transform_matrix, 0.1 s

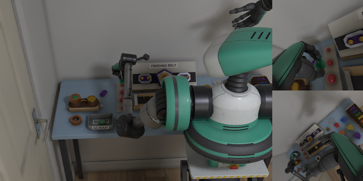R 440 -94 510, 10 91 -41, 57 -39 -73, 96, tips 15 -12 123, 21 106 124, 4 106 125, -13 107 122, -28 104 102. L 544 383 112, 0 0 -100, -93 -37 0, 34, tips 15 -20 125, 24 -68 125, 6 -69 126, -10 -40 63, -21 -40 57. Base. Camera -868 374 1171, 78 -3 -63, -4 -100 0
right matrix: 0.818 0.567 0.097 0.440 0.160 -0.386 0.909 -0.094 0.552 -0.728 -0.406 0.510; gripper: 0.096; thumb: 0.015 -0.012 0.123; index: 0.021 0.106 0.124; middle: 0.004 0.106 0.125; ring: -0.013 0.107 0.122; little: -0.028 0.104 0.102
left matrix: 0.371 -0.928 0.002 0.544 -0.928 -0.371 0.003 0.383 -0.002 -0.003 -1.000 0.112; gripper: 0.034; thumb: 0.015 -0.020 0.125; index: 0.024 -0.068 0.125; middle: 0.006 -0.069 0.126; ring: -0.010 -0.040 0.063; little: -0.021 -0.040 0.057
base: 0.000 0.000 0.000

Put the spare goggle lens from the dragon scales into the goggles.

right matrix: 0.818 0.566 0.097 0.440 0.160 -0.386 0.908 -0.094 0.552 -0.728 -0.407 0.510
left matrix: 0.419 -0.908 0.002 0.515 -0.908 -0.419 0.012 0.453 -0.010 -0.007 -1.000 0.107; gripper: 0.030; thumb: 0.015 -0.023 0.125; index: 0.024 -0.069 0.125; middle: 0.006 -0.067 0.125; ring: -0.010 -0.040 0.064; little: -0.021 -0.040 0.058
